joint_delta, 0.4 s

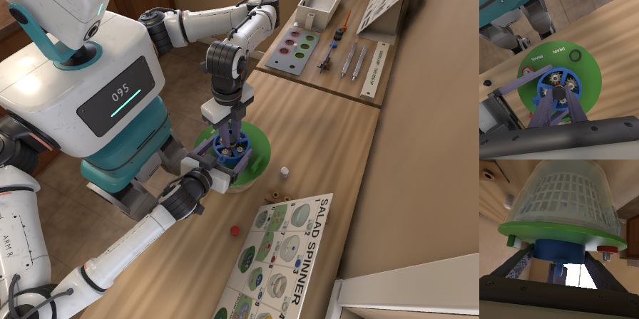R joints 71 38 -85 115 -72 28 -38, 369 110 153, -5 92 -39, -100 -6 0, 109. L joints 99 35 -79 116 103 -101 -113, 368 113 189, 0 0 -100, 27 96 0, 29. Torso joints 358. Base. Camera 594 -219 745, -26 44 -86, 87 49 -1

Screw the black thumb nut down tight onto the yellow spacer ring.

R504497491496490502507490 L506501494500503504544498 B500500500
